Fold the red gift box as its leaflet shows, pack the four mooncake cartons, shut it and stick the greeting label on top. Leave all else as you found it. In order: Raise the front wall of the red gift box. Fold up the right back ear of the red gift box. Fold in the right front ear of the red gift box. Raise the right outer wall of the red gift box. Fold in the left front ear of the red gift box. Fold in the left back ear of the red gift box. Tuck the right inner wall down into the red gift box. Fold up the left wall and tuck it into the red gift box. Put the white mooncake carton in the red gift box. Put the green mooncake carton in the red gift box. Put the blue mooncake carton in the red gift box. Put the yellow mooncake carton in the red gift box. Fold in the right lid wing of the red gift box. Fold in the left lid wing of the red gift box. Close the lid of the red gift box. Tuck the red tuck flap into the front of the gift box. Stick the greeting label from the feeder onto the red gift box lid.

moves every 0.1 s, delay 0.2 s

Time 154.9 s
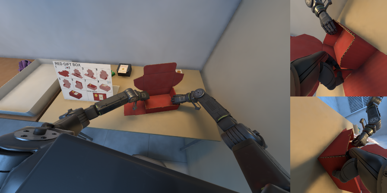C555 R557663354494588547401500487011t513526603i516550604m503549604r490549602l476547592e586597270 L498662359495593537404505473000t514469591i516458592m505462552r491464547l482465543e420607293 E516554

hold
hold
hold
hold
hold
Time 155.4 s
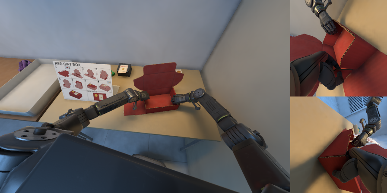C555 R557663354494588547401500487011t513526603i516549604m503549604r490549602l476547592e586597270 L498662359495593537404505473000t514469591i516458592m505462552r491464547l482465543e420607293 E516554

hold
Rt502527488i501489496l500499499
hold
hold
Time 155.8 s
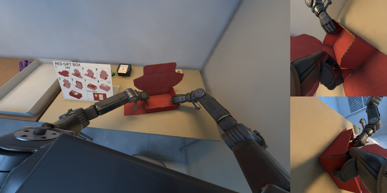C555 R557662354494588547401500487010t513526603i516549604m503549604r490549602l476547592e586597270 L498662359495593537404505473000t514469591i516458592m505462552r491464547l482465543e420607293 E516554

R499498499
Rt502526488i499490496l501498500
hold
hold
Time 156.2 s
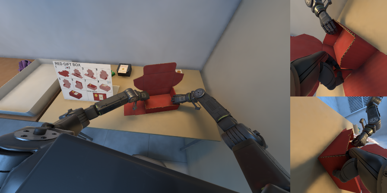C555 R557662354494588547401500488009t513527603i518549604m503549604r490549601l476547592e586597270 L498662359495593537404505473000t514469591i516458592m505462552r491464547l482465543e420607293 E516554

hold
R500498499
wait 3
R499504499500502497500
R499509500501503495500t502528487i500487495m501486494l501497499
R498513499501504493500e498500502
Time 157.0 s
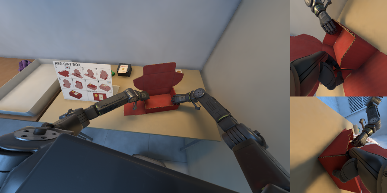C555 R557662354494588547401500487009t513527603i517549604m503548604r490549601l477547592e587597270 L498662359495593537404505473000t514469591i516458592m505462552r491464547l482465543e420607293 E516554

R498514499501504493500
R498515499501503494500i499491497r500498499l500497499
R499518499500503495500t503526488i498492497
Rt505528487i498488495m497491497l500499500
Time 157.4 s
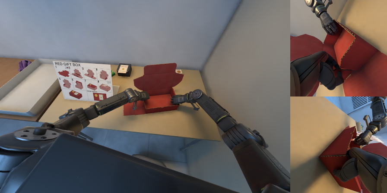C555 R557665355501588548401506491004t512529603i519545603m506546603r490548601l477546592e587597270 L498662359494593537404505473000t513470591i516459592m505462552r491464547l482465543e420607294 E516554

R500513499r500499500l501499500
hold
hold
Lt504481488i505517484
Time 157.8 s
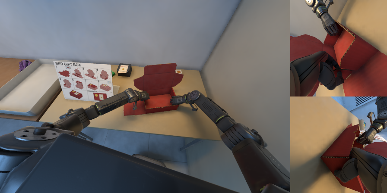C554 R557667355505587548401510493004t509529602i517545603m503546604r490547601l476545592e586597271 L498662360495593537404505473000t513470591i516459592m505462552r491464547l482465543e421607295 E516554

hold
Re498499503
R499510500e501493506
Re503487510
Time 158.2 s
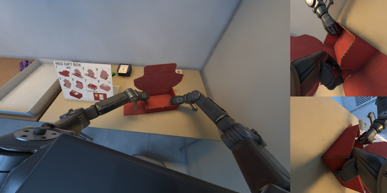C554 R557667355505588548401510493004t509529602i517545603m502546604r490547601l476545592e586597272 L498662360495593537404505473000t513470591i516459592m505462552r491464547l482465543e421607295 E516554

Re503483512
Re502482513
Re500482514
Re498483514
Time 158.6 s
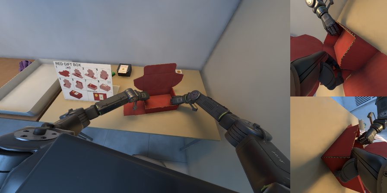C554 R556667355505588548401510492004t509529603i517545603m502546604r490547601l477545592e588593274 L498662360494593537404505473000t513470591i516459592m505462552r491464547l482465543e420607295 E516554

Re496484514
R500510500e494487512
Re494493508
hold
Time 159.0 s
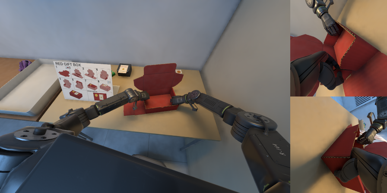C554 R557667355505588548401509492004t509529603i517545603m502546604r490547601l477545592e589586278 L498662360495593537404505473000t513470591i516459592m505462552r491464547l482465543e421607295 E516554

hold
hold
hold
R500503500t506526489i500489495m502491496
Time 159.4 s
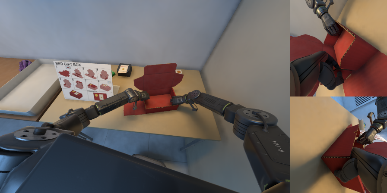C554 R557667355505588548401510492004t509529603i517545603m502546604r490547601l476545592e589583280 L498662360495593537404505473000t513470591i516459592m505462552r491464547l482465543e421607295 E516554

R499496500t503512496i500495498m501496499l500499500
R499495500t500499500i499500500m499500500r500501500l500501500e506497498
R498495500i499501500m499501500
R498495499t500499500i500501500m500501500r500502500l500502500
R498494499499501499500t500499500i500502500m500502500r500503500l500503500
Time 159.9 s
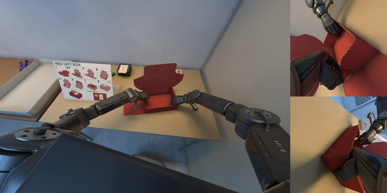C555 R556666354505588548401510492006t509528603i517546604m502547605r490547601l476546592e590582278 L498662359495593537404505473000t513470591i516459592m506462552r491464547l482465543e420607293 E516554

R499489503494500501500t500497500i500503500m500504499r500504500l500504500
R501483507488499503500t502491501i500510501m500509500r500505500l500508500
R503478512484498505500t503492501i501510501r500505501l500512500
R503475512482498506500t503496501i501507501m501507501r500506501
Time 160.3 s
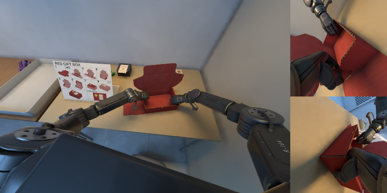C555 R556664354506589546401510493011t509526603i517549604m502549605r490550601l477549592e591580279 L498662359494593537404505473000t513470591i516459592m506462552r491464547l482465543e420607293 E516554

R501471509485498506500r500506501
R500468505489499504500i500501500m501502500
R497466501m501501500 Lt505481487i504516485
R495468499
